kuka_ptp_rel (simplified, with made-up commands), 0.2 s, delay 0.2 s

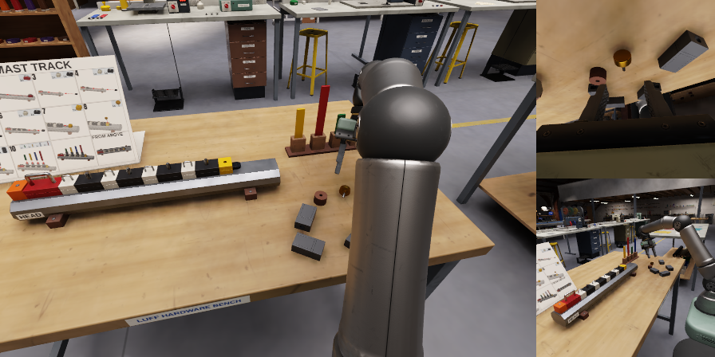R joints 13 30 -12 77 10 109 6, 467 -144 925, -49 30 -82, -52 -85 0, 50. Torso joints 310. Base. Head -10 41. Camera 16 136 1330, 74 -13 -66, -17 -99 0

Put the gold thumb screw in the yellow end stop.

PTP_REL {A1 -0.01, A2 1.17, A3 0.14, A4 2.12, A5 0.12, A6 -3.25, A7 -0.39}
